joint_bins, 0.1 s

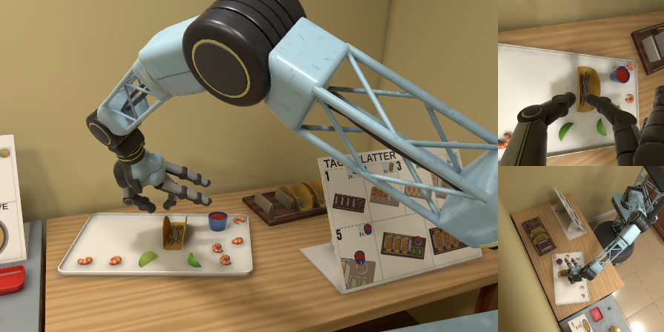R joints -60 57 -36 73 2 50 140, 787 447 968, 36 -31 -88, -25 -94 23, 17, tips 0 -21 176, 30 124 157, 0 19 179, -30 125 157. Torso joints 528. Camera -207 509 1461, 89 -26 -37, -27 -96 4

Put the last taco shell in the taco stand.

129 129 128 128 128 127 128 28 128 128 128 128 128 128 128 128 128 128 128 128 128
